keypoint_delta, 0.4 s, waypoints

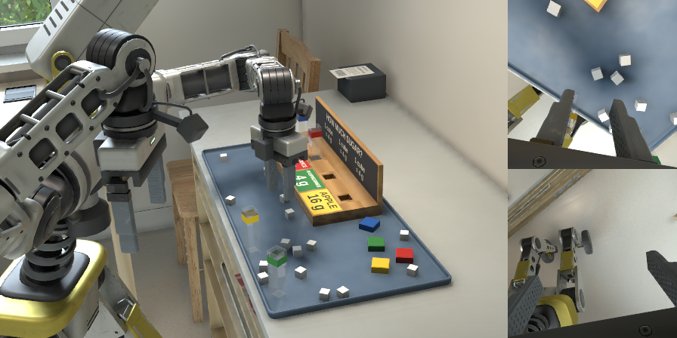R -164 447 777, 0 100 0, -16 0 -99, 110. L 14 640 1194, 0 100 1, 61 0 -79, 39. Base. Camera 1624, -3 45 89, 100 6 0

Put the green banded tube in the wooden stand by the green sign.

R500500500500499500500500500 L486509339506500503495501494 B500500500
